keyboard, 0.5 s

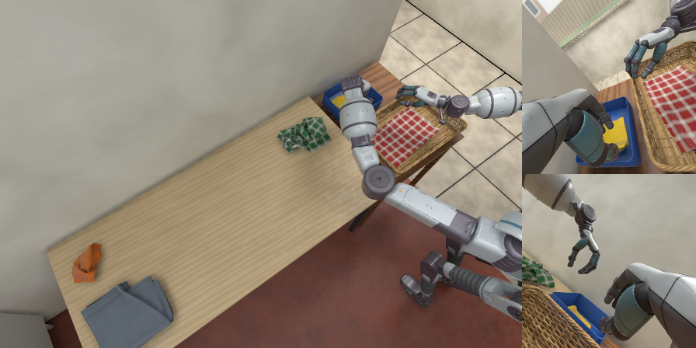R 665 1360 1061, -62 70 37, -60 -72 36, 27, tips 21 34 153, 30 82 154, 6 82 155. L 432 1329 1030, 0 100 1, -57 0 -82, 31, tips 21 -32 153, 30 -84 155, 6 -84 155. Base. Camera 1500, -3 90 43, 100 4 0

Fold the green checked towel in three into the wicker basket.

B 11 82 -0.2
